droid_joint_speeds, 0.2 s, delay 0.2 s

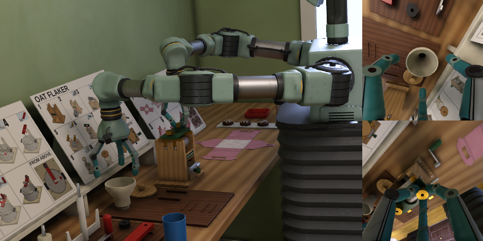R joints 101 9 -92 78 -117 112 20, 536 1 183, 1 0 -100, -98 -21 -1, 18, tips 0 -16 146, 14 6 146, -17 11 145. L joints 98 31 -101 53 -114 107 28, 645 304 134, 0 0 -100, 76 65 0, 106, tips 0 62 147, 53 -31 147, -52 -30 147. Torso joints 375. Base. Camera 16 1798 670, 27 -93 -25, -96 -25 -9

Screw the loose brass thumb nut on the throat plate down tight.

[-0.17, -0.02, 0.27, -0.03, -0.39, 0.34, 1.88, 0.98, 0.000, 0.000, 0.000, 0.000, 0.000, 0.000, 0.000, 0.000, 0.000, 0.00, -0.01, 0.00, -0.02, 0.00, 0.00, -0.01, 0.25, 0.000, 0.000, 0.000, 0.000, 0.000, 0.000, 0.000, 0.000, 0.000, 0.001, 0.000, 0.000, 0.00]
